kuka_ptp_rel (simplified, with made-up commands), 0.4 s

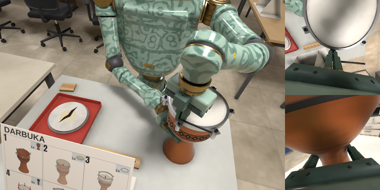R joints 28 -7 -57 76 -23 -12 -138, 487 221 129, 63 77 -11, 77 -64 -1, 82. L joints 96 25 -67 74 137 -143 -107, 576 167 336, 0 0 -100, 51 86 0, 4. Torso joints 294. Base. Camera 895 109 732, -68 -12 -72, -23 97 5

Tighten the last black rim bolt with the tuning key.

R: GRIP(71.6)
L: PTP_REL {A1 -0.68, A2 -0.20, A3 1.17, A4 0.43, A5 0.56, A6 -1.99, A7 -5.34}
L: GRIP(0.1)
